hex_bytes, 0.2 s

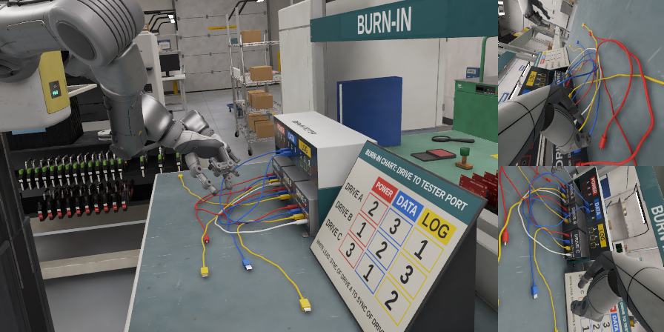R -89 316 942, 41 82 -40, 70 0 72, 15, tips 15 28 134, 17 72 136, 7 47 80, -11 44 71. L -85 441 1467, 55 81 20, -35 1 94, 11, tips 15 -31 134, 17 -69 135, 6 -47 81, -11 -44 72. Base. Camera 523, -2 28 96, 100 7 0

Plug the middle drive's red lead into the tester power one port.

800800800800800800DA58008008008008008008008008008008008007AF80D8C678678F6EEE33800800800800800800800800800800800800800800800
